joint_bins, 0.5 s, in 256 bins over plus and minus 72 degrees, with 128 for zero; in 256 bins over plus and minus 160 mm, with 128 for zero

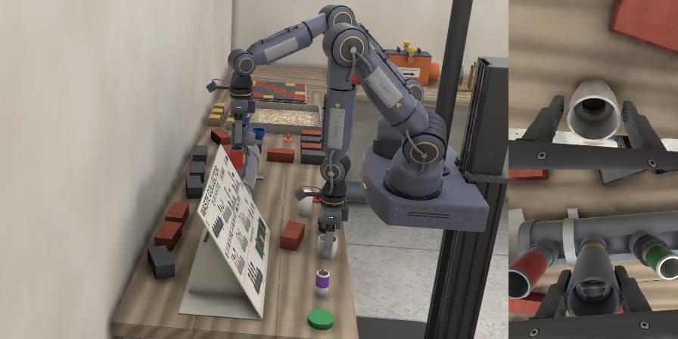R joints -32 55 -15 65 -7 69 25, 561 -7 233, 0 0 -100, 1 -100 0, 47. L joints -6 43 -30 136 -31 -1 16, 288 263 38, 0 0 -100, 0 -100 0, 65. Torso joints 563. Base. Camera 415 1753 859, 5 -92 -38, -100 -7 5

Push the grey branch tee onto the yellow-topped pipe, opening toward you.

130 132 128 130 128 122 128 86 129 130 128 127 128 127 128 150 128 128 128 128
